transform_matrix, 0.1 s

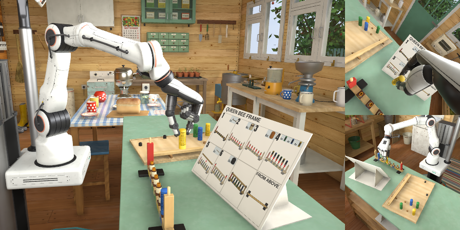R 572 -292 206, 1 0 -100, 95 31 1, 8, tips 21 44 176, 22 84 178, 9 64 89, -14 60 80, -31 60 72. Base. Camera 386 -1229 486, 15 96 -23, 99 -15 1
matrix: -0.310 0.951 0.008 0.572 0.951 0.310 0.001 -0.292 -0.001 0.008 -1.000 0.206; gripper: 0.008; thumb: 0.021 0.044 0.176; index: 0.022 0.084 0.178; middle: 0.009 0.064 0.089; ring: -0.014 0.060 0.080; little: -0.031 0.060 0.072
base: 0.000 0.000 0.000

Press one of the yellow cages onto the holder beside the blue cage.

matrix: -0.310 0.951 -0.004 0.544 0.951 0.310 -0.002 -0.344 -0.001 -0.005 -1.000 0.201; gripper: 0.000; thumb: 0.023 0.061 0.172; index: 0.025 0.070 0.173
